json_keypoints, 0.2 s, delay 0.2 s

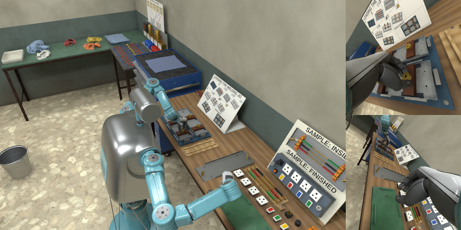R 391 -437 192, 15 21 -97, 55 79 26, 22, tips 15 29 124, 22 65 125, 4 65 125. L 450 202 63, 0 0 -100, -85 -52 0, 19, tips 15 -30 124, 24 -64 126, 6 -63 125. Base. Camera -128 -1109 1198, 30 76 -57, 92 -39 -4
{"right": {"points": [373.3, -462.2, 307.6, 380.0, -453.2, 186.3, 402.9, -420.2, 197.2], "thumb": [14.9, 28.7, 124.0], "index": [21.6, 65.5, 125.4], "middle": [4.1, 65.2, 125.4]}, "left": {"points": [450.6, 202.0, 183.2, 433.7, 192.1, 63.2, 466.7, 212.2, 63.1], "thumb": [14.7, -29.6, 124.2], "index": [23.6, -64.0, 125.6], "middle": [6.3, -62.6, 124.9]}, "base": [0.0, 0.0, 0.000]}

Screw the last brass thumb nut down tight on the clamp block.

{"right": {"points": [373.2, -462.3, 307.5, 379.8, -453.4, 186.2, 403.0, -420.0, 197.2], "thumb": [14.7, 28.7, 124.0], "index": [21.5, 65.5, 125.4], "middle": [4.0, 65.4, 125.4]}, "left": {"points": [451.6, 202.2, 182.9, 438.7, 201.5, 63.0, 462.3, 202.7, 62.8], "thumb": [17.8, -51.3, 116.3], "index": [21.7, -51.0, 121.6], "middle": [5.9, -53.6, 120.9]}, "base": [0.0, -0.1, 0.000]}
